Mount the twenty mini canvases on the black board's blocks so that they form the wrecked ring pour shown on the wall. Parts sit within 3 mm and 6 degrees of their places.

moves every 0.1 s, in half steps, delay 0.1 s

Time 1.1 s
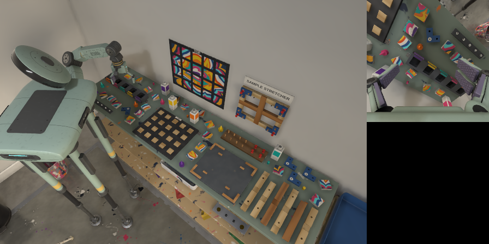C551 R390740533500600500400500507120e309711558

hold
R500494500
R500480500e500482500
R500464500e500464500
R500454500e500454500
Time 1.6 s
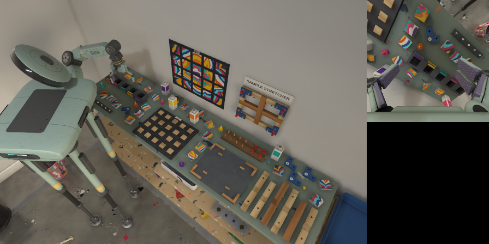C551 R390735533500600500400500507120e309707558

R500454500e500456500
R500460500e500458500
R500474500e499470502
R500492500
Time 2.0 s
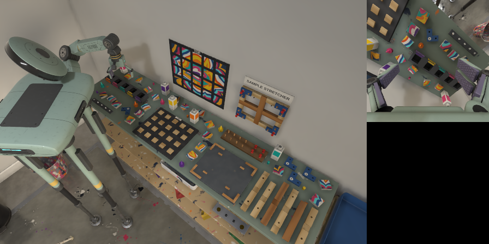C551 R390727533500600500400500507120e309699558

hold
hold
hold
hold
R502504501500502500460
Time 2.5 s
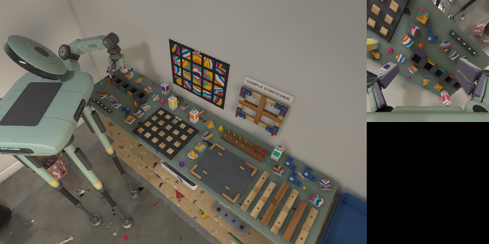C551 R390727533500600500400500507120e309699558

R502514505500508500460
R512534518500518500460
R524550531500528500460
R535560547500534500460
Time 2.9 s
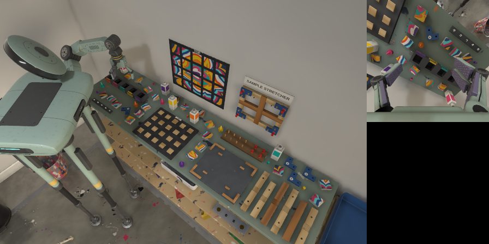C551 R392732536500600500401500516106e310702560

R542564556500534500460
R546566562500534500500
R548566563501534498500e524532516
R548566563501534498500e519514508
